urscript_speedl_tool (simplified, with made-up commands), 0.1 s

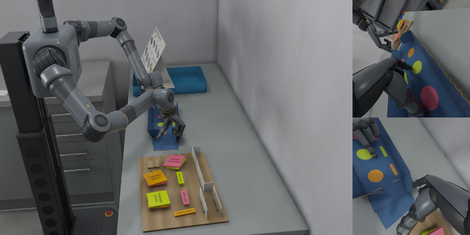R -49 856 1402, -31 94 -16, 83 35 43, 71, tips 17 -13 122, 29 105 124, 6 44 75, -13 40 67. L -74 894 1657, 31 95 4, -15 1 99, 71, tips 17 12 121, 29 -108 123, 6 -44 75, -13 -40 67. Base. Camera 909, -1 47 88, 100 3 0

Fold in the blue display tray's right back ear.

right: speedl(in_tool([0.060, -0.067, 0.003, 0.00, 0.00, 0.00]), a=5)
right: rq_move(66)
right: set_thumb([0.000, 0.000, 0.000])
right: set_index([0.000, 0.000, 0.000])
right: set_middle([0.000, 0.000, 0.000])
right: set_ring([0.000, 0.000, 0.000])
left: speedl(in_tool([0.000, 0.000, 0.000, 0.00, 0.00, 0.00]), a=5)
left: rq_move(105)
left: set_thumb([0.000, 0.000, 0.000])
left: set_index([0.000, 0.000, 0.000])
left: set_middle([0.000, 0.000, 0.000])
left: set_ring([0.000, 0.000, 0.000])
set_base([0.000, 0.000, 0.00])
